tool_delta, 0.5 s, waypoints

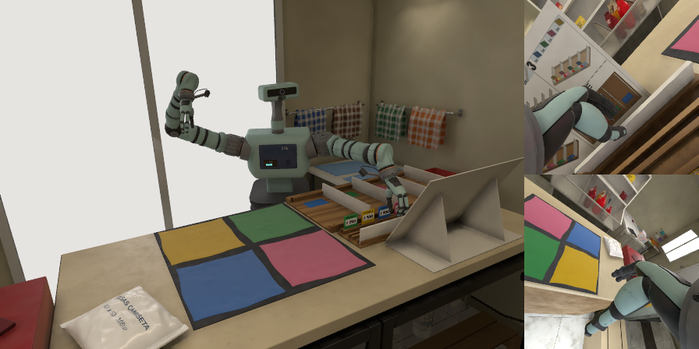R -302 241 1388, 0 100 0, -8 0 -100, 81, tips 13 -10 103, 18 89 104, 3 90 105. L 427 507 1099, 0 100 1, -43 -1 90, 24, tips 12 -21 105, 18 -57 106, 4 -57 106. Base. Camera 589, -2 31 95, 100 5 0

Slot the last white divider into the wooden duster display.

R500500500 L499499536501500500501t500500500i500499499m500500500 B500500500
